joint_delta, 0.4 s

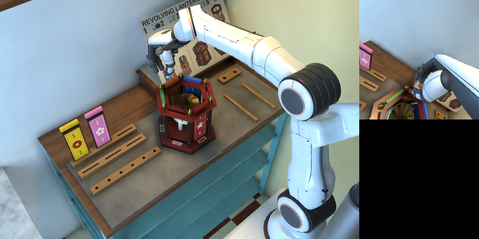R joints 4 10 92 -8 47 -18, 705 -18 286, 1 1 -100, 100 -1 1, 27, tips 21 42 176, 34 91 178, 9 91 178, -14 57 94, -30 55 85. Torso joints 483. Base. Camera -92 539 1129, 52 -41 -75, -64 -77 -2

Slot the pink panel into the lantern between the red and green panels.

R398543460402509645501t500500500i500499500m500500500r500500500l501500500 B500500500
